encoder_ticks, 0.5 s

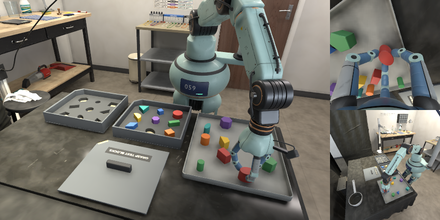R joints -23 56 66 -4 50 79, 564 256 798, 1 0 -100, 60 -80 0, 32, tips 0 -23 146, 21 12 146, -21 12 146. Torso joints 265. Base. Camera 1091 143 1280, -83 -23 -51, -29 96 3
1783,2685,2797,1998,2616,2944,32,0,-23,146,21,12,146,-21,12,146,265,0,0,2048

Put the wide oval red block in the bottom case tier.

1824,2564,2934,2003,2596,2986,17,0,-14,142,9,5,141,-9,6,141,265,0,0,2048
